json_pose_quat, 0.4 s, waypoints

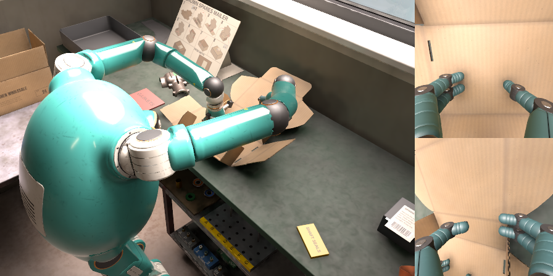R 663 -53 83, 28 40 -87, 19 -91 -35, 46, tips 0 -32 130, 12 31 130, -12 31 131. L 473 39 17, 12 2 -99, 1 -100 -2, 67, tips 0 43 142, 12 -42 144, -12 -42 144. Base. Camera -275 -849 982, 47 60 -64, 79 -62 0
{"right": {"position": [0.663, -0.053, 0.083], "rotation": [0.195, -0.965, -0.068, -0.159], "gripper": 0.046, "thumb": [0.000, -0.032, 0.130], "index": [0.012, 0.031, 0.130], "middle": [-0.012, 0.031, 0.131]}, "left": {"position": [0.473, 0.039, 0.017], "rotation": [0.012, -0.998, -0.003, -0.059], "gripper": 0.067, "thumb": [0.000, 0.043, 0.142], "index": [0.012, -0.042, 0.144], "middle": [-0.012, -0.042, 0.144]}, "base": [0.000, 0.000, 0.000]}

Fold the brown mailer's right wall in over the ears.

{"right": {"position": [0.626, -0.057, 0.101], "rotation": [0.193, -0.955, -0.078, -0.213]}, "left": {"position": [0.469, 0.043, 0.002], "rotation": [0.018, -0.998, 0.003, -0.054], "gripper": 0.069, "thumb": [0.000, 0.042, 0.143], "middle": [-0.012, -0.047, 0.146]}}
